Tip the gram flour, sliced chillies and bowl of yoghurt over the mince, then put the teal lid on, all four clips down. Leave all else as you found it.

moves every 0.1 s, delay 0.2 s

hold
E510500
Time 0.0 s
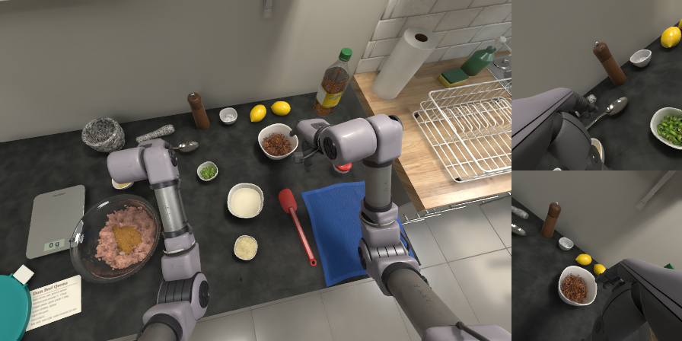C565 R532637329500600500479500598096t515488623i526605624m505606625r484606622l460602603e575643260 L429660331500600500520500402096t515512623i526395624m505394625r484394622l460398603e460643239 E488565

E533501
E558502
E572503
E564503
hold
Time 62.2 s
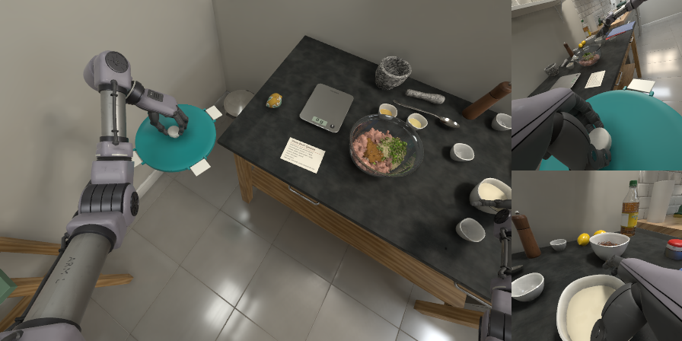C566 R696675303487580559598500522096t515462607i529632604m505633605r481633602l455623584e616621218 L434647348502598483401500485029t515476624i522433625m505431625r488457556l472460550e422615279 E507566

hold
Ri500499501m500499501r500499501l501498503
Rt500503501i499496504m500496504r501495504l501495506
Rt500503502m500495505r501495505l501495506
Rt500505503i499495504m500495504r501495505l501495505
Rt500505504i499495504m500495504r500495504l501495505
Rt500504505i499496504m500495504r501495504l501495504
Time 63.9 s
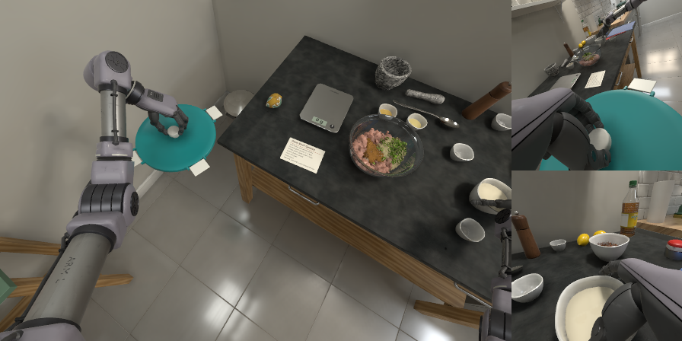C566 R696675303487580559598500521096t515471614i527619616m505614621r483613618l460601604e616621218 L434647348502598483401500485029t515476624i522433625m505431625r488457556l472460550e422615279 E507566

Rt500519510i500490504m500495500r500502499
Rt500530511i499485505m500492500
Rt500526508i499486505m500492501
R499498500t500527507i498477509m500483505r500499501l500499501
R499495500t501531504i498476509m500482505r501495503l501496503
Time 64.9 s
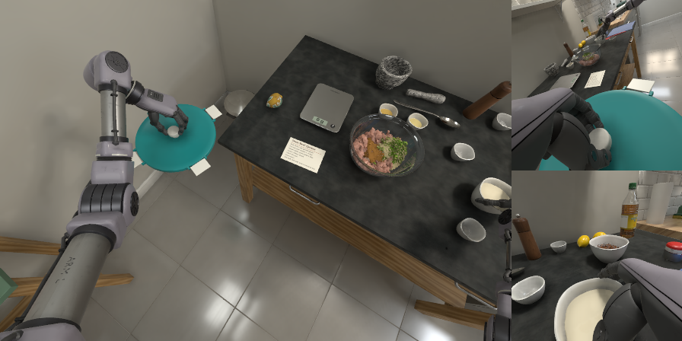C566 R695671303487580559598500521096t513485620i527613620m505608624r484604621l460601603e618620215 L434647348502598483401500485029t516476624i522433625m505432625r488457556l472460550e422615279 E507566

R500486500t504526504i499478506m500483502r500499501
R500492501
Rt503526504i498478506r500496501
Ri499478506r500494501
hold
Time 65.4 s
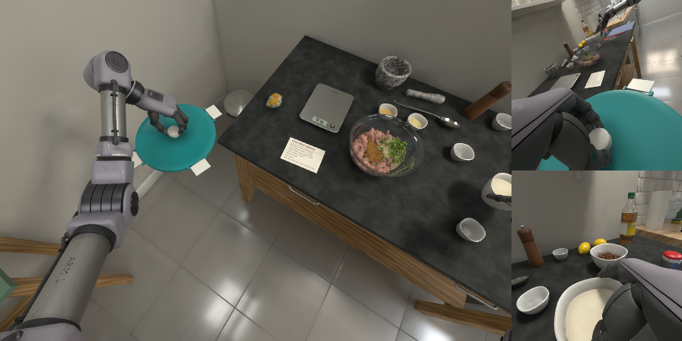C566 R696663303487580559598500521096t515487621i527614620m505610624r484604622l461600604e620617210 L434647348502598483401500485029t516476624i522433625m505432625r488457556l472460550e422615279 E507566

Rt501526504i499478506r500497501
hold
hold
Ri499478506r500495501
R501498501 Lt502473491
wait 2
R501499500
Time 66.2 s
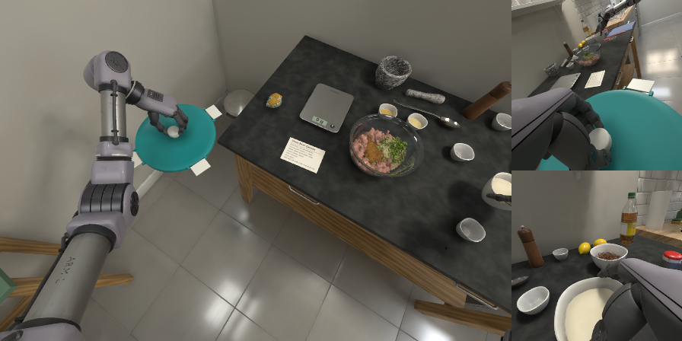C566 R696663303487580559598500521096t515486621i527615619m505610624r484603622l461600604e620617211 L434647348502598483401500485029t516476624i522433625m505432625r488457556l472460550e422615279 E507566

R500497500t499526503i499477507 L501499500
R497493502500499500500i499477507 L503499501
R493486504500496500500 L507499501
R487479507500492500500i499476507 L513499502
R482475510500489500500i499476507 L518500502
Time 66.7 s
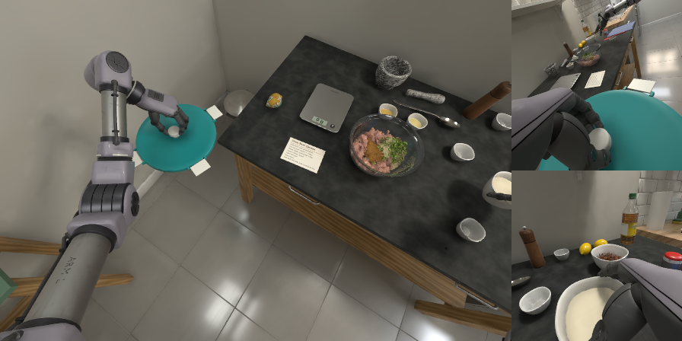C566 R694661304486580558597500524096t515487622i527617619m505612624r484604622l461600604e621617209 L435647348502598483401500485029t515476624i522433625m505431625r488457556l472460550e423615279 E507566

R478475513500485500500t499525502i499476507m500479503r501493502 L524500503
R475478516500482500500i499476507 L528499503
R474481517500481500500i499476507 L533499504
R474485518500481500500t499524502i499476507 L534499504
R474488518500481500500t498524502i499475507 L534499504
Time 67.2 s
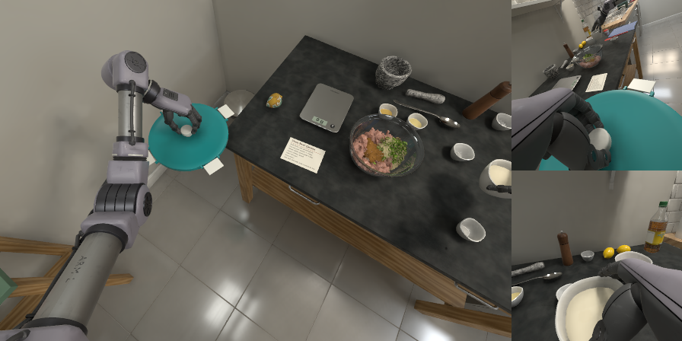C566 R683651310473580553589500546096t515487622i527617619m505613624r484605622l461600604e624612206 L446647349502598483401500485029t515476624i522433625m505431625r488457556l472460550e429616280 E507566

R473490520500481500500i499475507 L535499504
R472492520500481501500t498523502i499475507 L535499504
R470493522501481501500t499523502i499475507 L535499504
R468493523500481500500i499475507 L535499504
R466493523500481499500i499475507 L534499503
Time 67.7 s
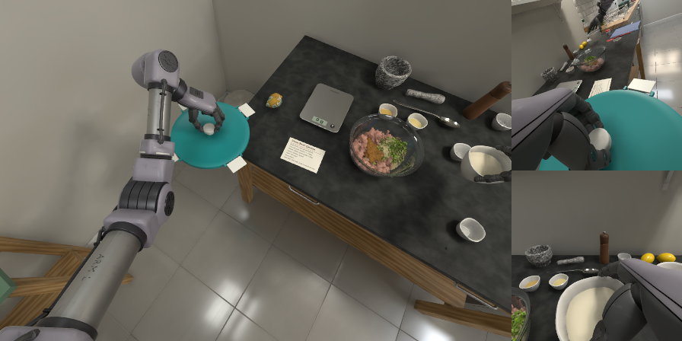C566 R668646319456580541568500573096t514488622i527617618m505613623r484605622l461600604e624611214 L464647351502598483401500485029t515476624i522433625m505431625r488457556l472460550e441616281 E507566

R464494523499482498500i499475507r501492502 L534499503
R462494524499482497500i499475507 L535499504
R462494524498484496500t499522502i499475508 L534498504
R462493523498486495500i499475508 L534499504
R465494520498489494500i499475508 L531499503
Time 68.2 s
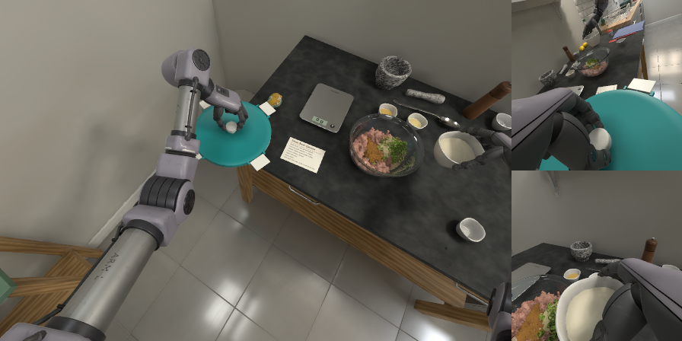C566 R648644330448582523540500591096t514488622i527617618m505613623r484605622l461600604e618612229 L482647353502598483401500485029t515476624i522433625m505431625r488457556l472460550e453613282 E507566

R466494517498491493500i499475507 L528499503
R468493515498493492500t500522502i499475507 L522499503
R470493514498495492500i499475507 L517499502
R475494511498497491500t500521502i499475507 L511499502
R480495508497498490500t499521502i499475508 L507499501
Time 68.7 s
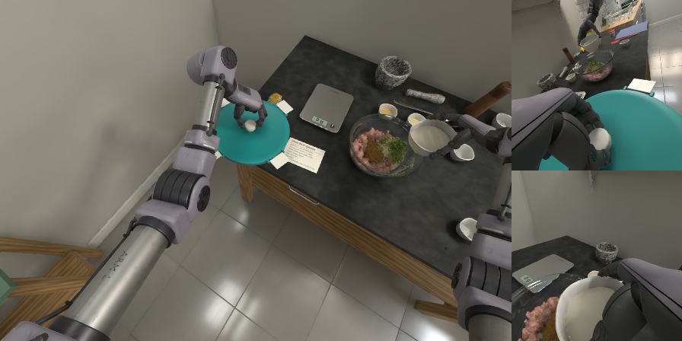C566 R630641339455589511524500597096t515488622i527617618m505613624r484605622l461600604e608616240 L496647354502598483401500485029t515476624i522433625m505431625r488457556l472460550e462608283 E507566

R487495505497499488500t501531503m500480503r500496501l500499501 L503499501
R492495504498500488500
R496496502497500487500
R497497501497500487500t500532503i498474509l500498501
R496497502497499487500
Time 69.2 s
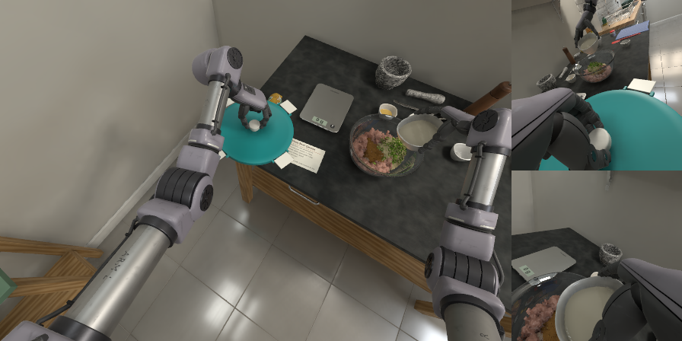C566 R623640342473596506522500598096t515488622i527617618m505613624r484605622l461600604e599620246 L498647354502598483401500485029t515476624i522433625m505431625r488457556l472460550e464606283 E507566

R496499502497499486500
R496499502497500486500
R495499501497500486500
R495499501497500487500
R495499502497500487500
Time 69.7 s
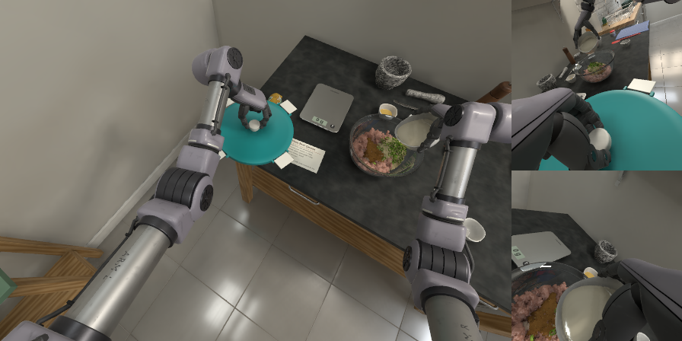C566 R622640342500600500522500598096t515487622i527617619m505613624r484605622l461598605e589624250 L498647354502598483401500485029t515476624i522433625m505431625r488457556l472460550e464606283 E507566

R494500502497500487500
R494500502497500486500 Lt504472491m500513495
R494500502497500486500
R493500502497500487500
R493499503497500487500
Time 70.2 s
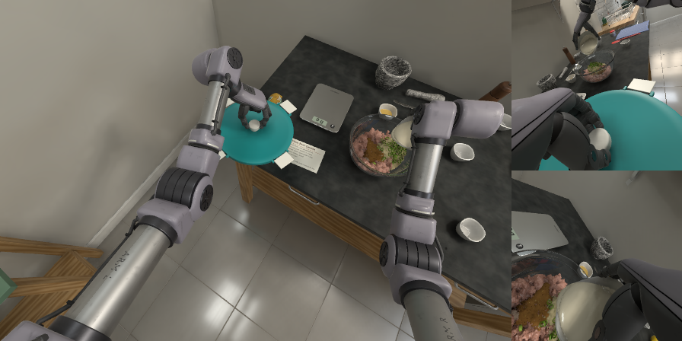C566 R620640342524597495522500598096t515487622i527617619m505613624r484605622l461598605e578627253 L498647354502598483401500485029t515476624i522433625m505431625r488457556l472460550e464606283 E507566

R493499503497500486500
R493499503497500486500
R492500502497499486500
R492499502497499487500
R492498502497500487500
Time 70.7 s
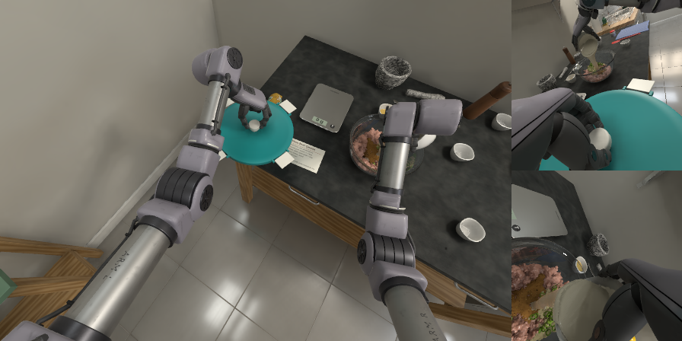C566 R617640343546588490522500598096t516488622i527617619m505613624r484605622l461598605e567629255 L498647354502598483401500485029t516476624i522433625m505432625r488457556l472460550e464606283 E507566

R492498502497500486500
R492498502497500487500
R492498502497500487500
R492498503497500486500
R492499503497500486500
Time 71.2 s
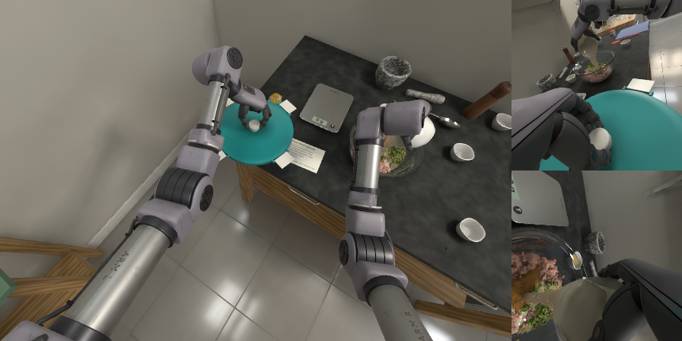C566 R614639344563576486522500598096t516488622i527617619m505613624r484605622l461598605e560630256 L498647354502598483401500485029t516476624i522433625m505432625r488457556l472460550e464606283 E507566

R492499502497500487500
R492499502497500487500
R492499502497500486500
R492500502497500487500
R492501502497500487500
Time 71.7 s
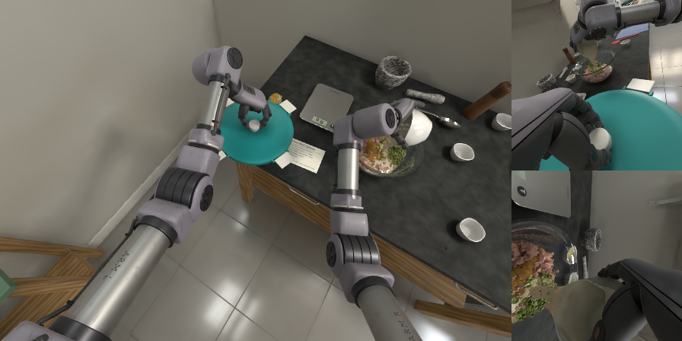C566 R610638345580558482522500598096t516488622i527617619m505613624r484605622l461598605e553631255 L498647354503598483401500485029t516476624i522433625m505432625r488457556l472460550e464606283 E507566

R492501502497500486500
R492502502497500486500
R492502502497500487500
R492502503497500487500
R492502503497500487500t499532503i498474508
